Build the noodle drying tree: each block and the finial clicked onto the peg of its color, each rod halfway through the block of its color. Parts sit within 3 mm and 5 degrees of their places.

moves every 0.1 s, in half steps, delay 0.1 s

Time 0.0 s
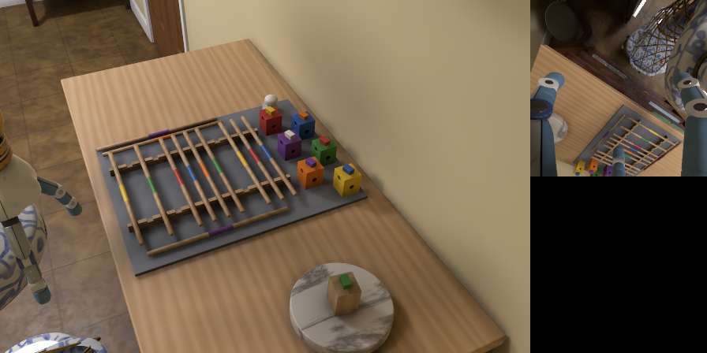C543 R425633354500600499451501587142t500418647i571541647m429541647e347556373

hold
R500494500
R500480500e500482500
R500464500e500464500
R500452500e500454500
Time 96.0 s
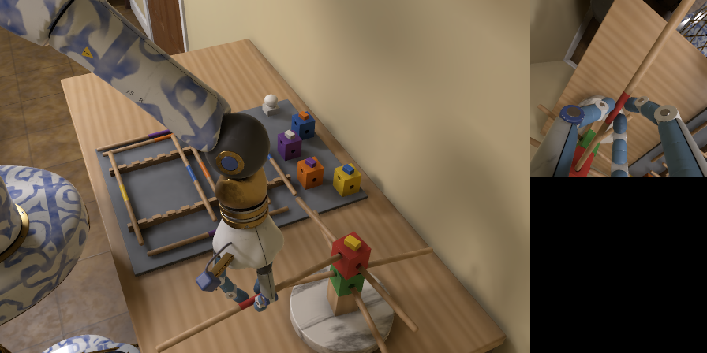C543 R499657352507599487450514585015t500486648i514509647m487509647e427553379

hold
R501500502
hold
hold
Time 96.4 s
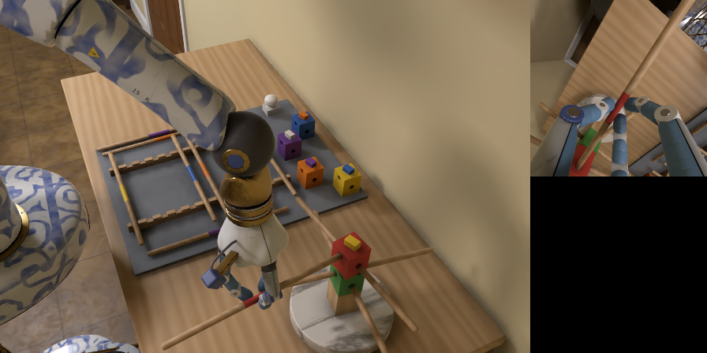C543 R500657353507599487450514585015t500486648i514509647m487509647e428553379

R505500504
R512500508
R519498512499500502500
R526496516
R534498520
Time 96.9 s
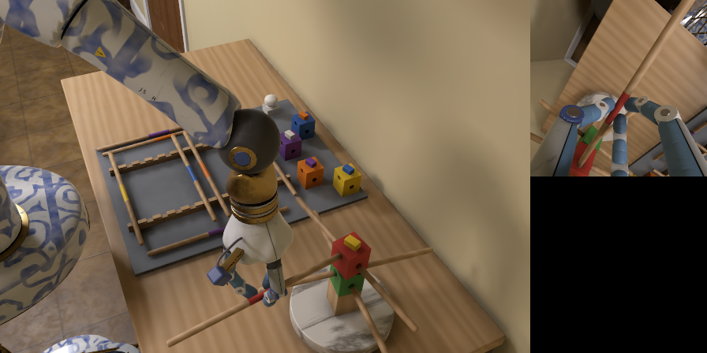C543 R502657355506599487450514585015t500486648i514509647m487509647e430554379

R541500525
R546500528
R548500529
R542500527
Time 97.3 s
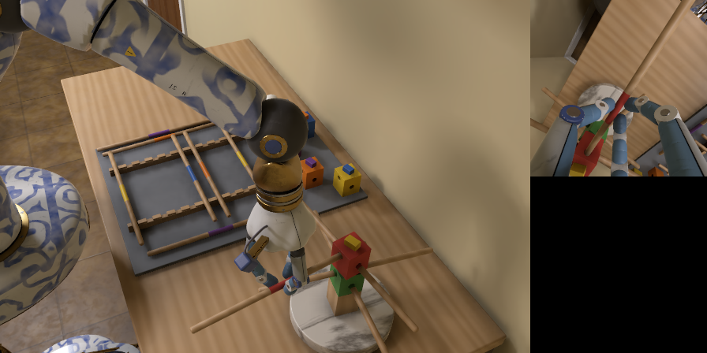C543 R510657359506599487450514585015t500486648i514509647m487509647e435558381

R534500520
R519500512
hold
hold
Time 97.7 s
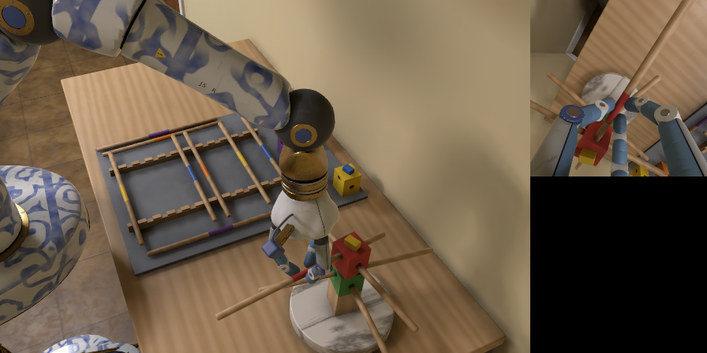C543 R517657364506599487450514585015t500486648i514509647m487509647e440562382

hold
hold
hold
Rt500501500i500499500m500499500
Rt500499500i501500500m499500500
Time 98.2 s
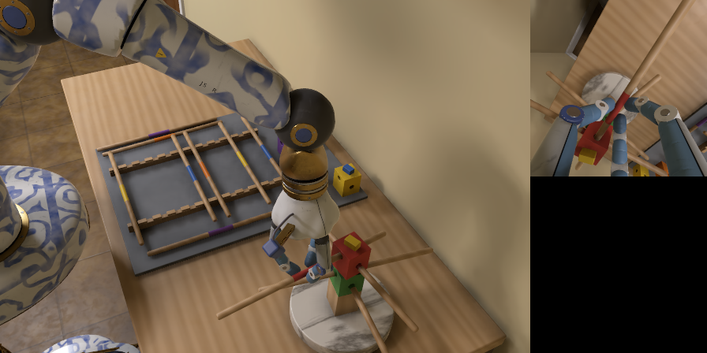C543 R517657364506599487450514585015t500486648i514509647m487509647e440562382

R496500499t500498500i501501500m499501500
R481500488t500498500i502501500m498501500
R459502475500498500500t500497500i503502500m497502500
R437504460t500495500i504502500m496502500
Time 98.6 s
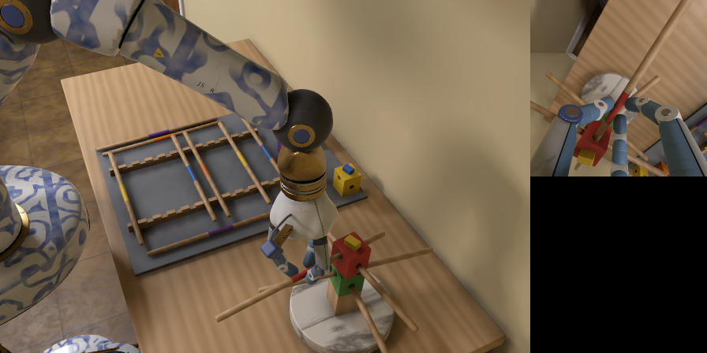C543 R516658363506599487450514585017t500484648i514510647m486510647e439561382

R426506455500498500500t500497499i502500500m498500500
R436504462
R456502474500498500500m500498500
R479500485i499499499
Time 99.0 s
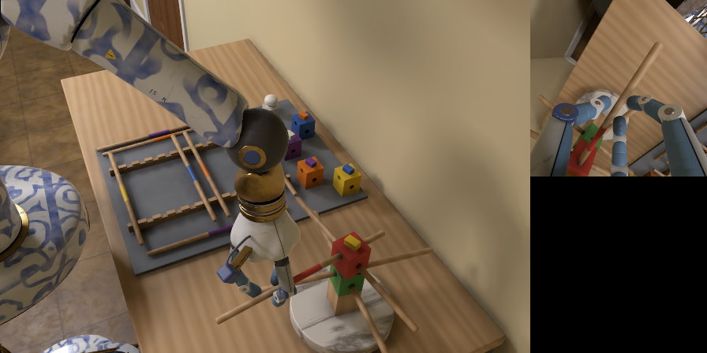C543 R503659355507599487448514584024t500480647i517511647m483511647e430554379

R493500496
Rt500501499
hold
Rt500503501i497498501m503498500
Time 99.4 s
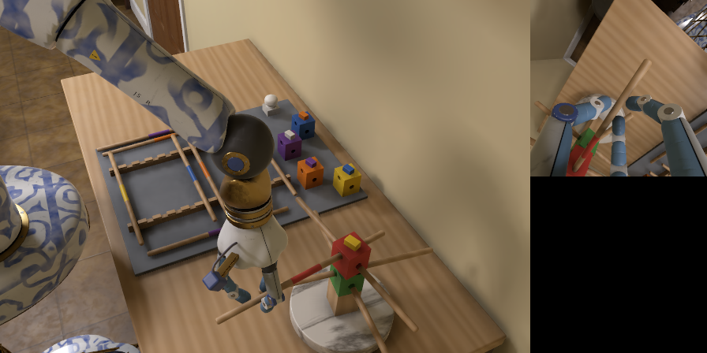C543 R500659353507599487448514584022t500481647i516510646m483510647e429553379

Rt500503501i497498501
Rt500503501i497498500
Rt500505499
Rt500506498
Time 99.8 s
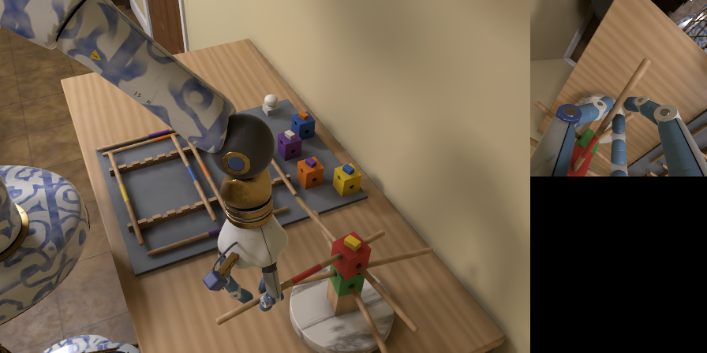C543 R500659353507599487448514584016t500484648i514508647m486508647e429553379

Rm501499499
Rt500506499i499498499m502499499
Rt500506499i500497499
Rm502497498
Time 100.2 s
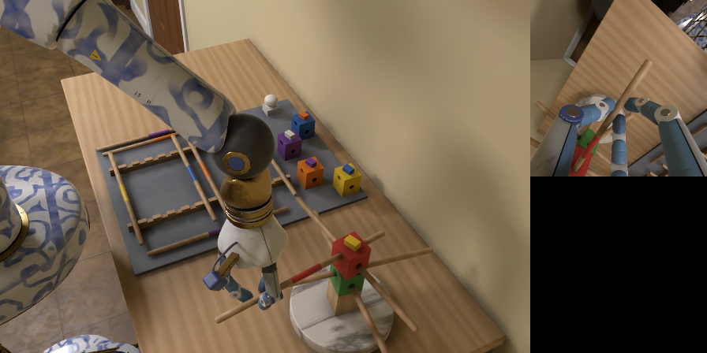C543 R500659353507599487448514584015t500486648i514509647m486509647e429553379

Rt500507497i500495498m502496498
Rt500508496i500494498m502495498
hold
hold
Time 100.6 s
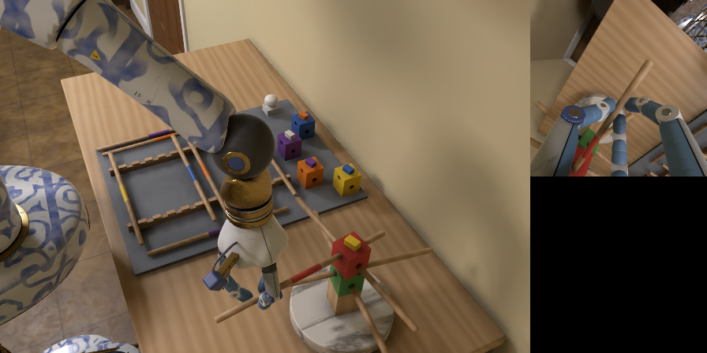C543 R500659353507599487448514584014t500487648i514509646m487509646e429553379

R501494498t500501499i499498500m500499500
R502490499501502498500i500499500
R508492502
R514496508
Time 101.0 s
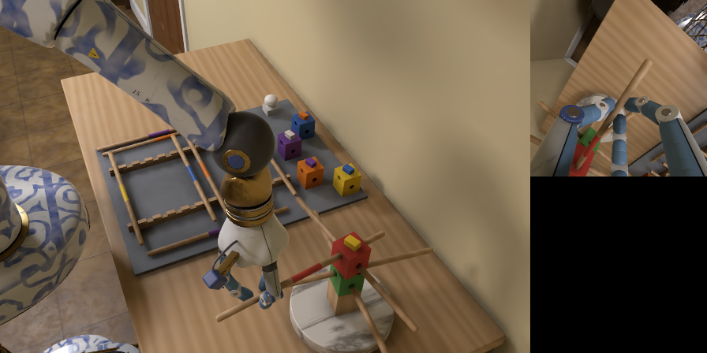C543 R500657353507599487449515585015t500486648i514509647m487509647e428553378

R526500516t500502499
R535500521
R541500525
R544500528
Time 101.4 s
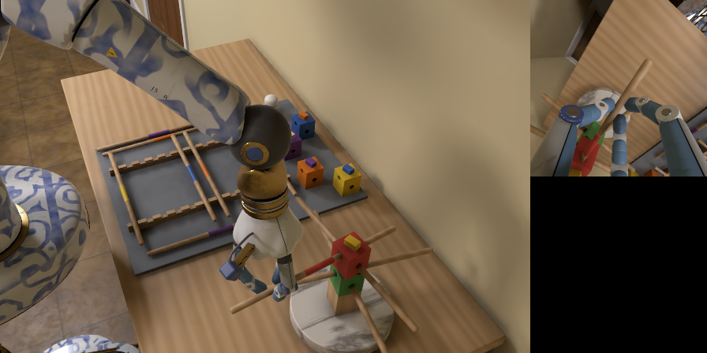C543 R506657357507599487449514585015t500486648i514509647m487509647e431555379

R545500530
R546500528
R537500522
R528500517
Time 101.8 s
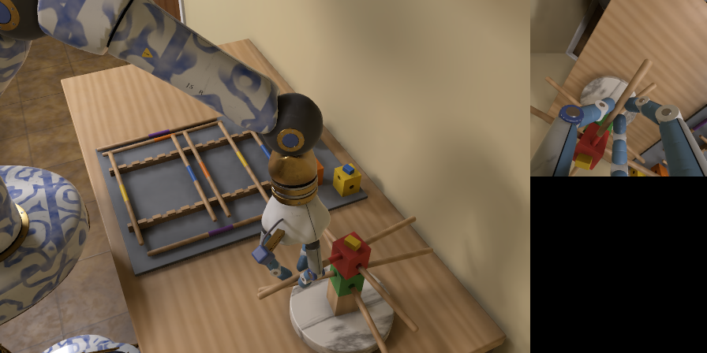C543 R515657362507599487449514585015t500486648i514509647m487509647e438560381

R516500511
hold
hold
hold
Rt500501500m500499500
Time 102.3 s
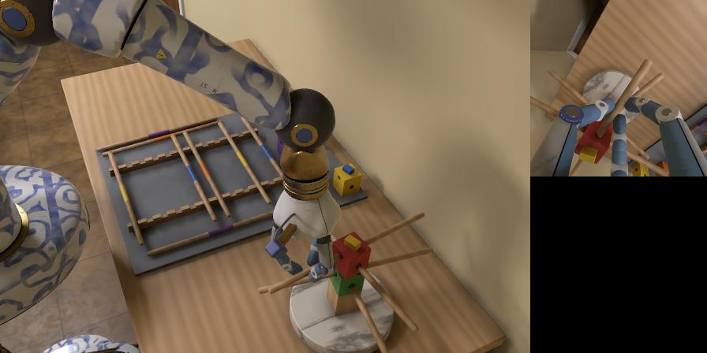C543 R518657364507599487449515585015t500486648i514509647m487509647e440562382

Rt500500499i499500500m500499500
Rt500499500i501501500m499501500
Rt500498500i502501500m498501500
Rt500498500i503501500m497502500
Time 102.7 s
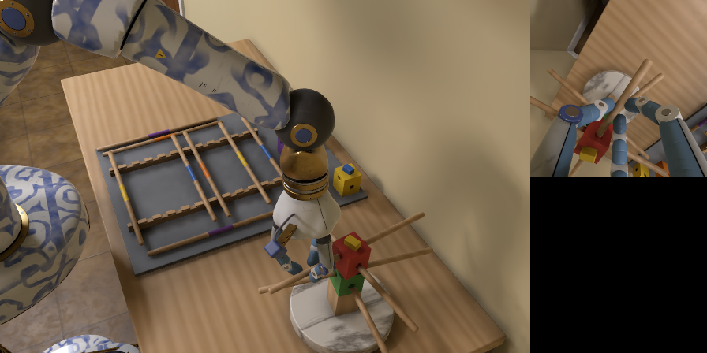C543 R518657364507599487449515585016t500485647i514510647m486509647e440562382

Rt500497500i503502500m497502500
Rt500496500i502501500m498500500
Rt500497499i500499500
Rt500499499
